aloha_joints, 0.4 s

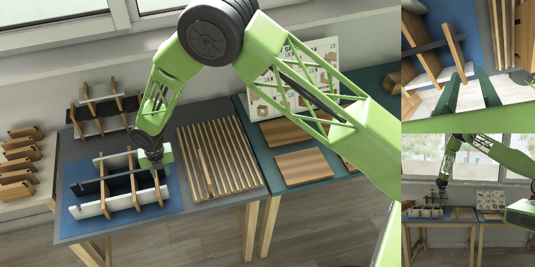R joints -9 53 102 0 25 54, 863 128 126, 1 0 -100, -70 -71 0, 36. Torso joints 783. Base. Camera 340 558 1099, 39 -51 -76, -84 -54 -7
[-0.159, 0.919, 1.789, -0.003, 0.429, 0.939, 0.35, 0.783, 0.000, 0.000, 0.000]

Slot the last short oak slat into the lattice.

[-0.093, 0.856, 1.967, -0.003, 0.314, 0.865, 0.35, 0.783, 0.000, 0.000, 0.000]
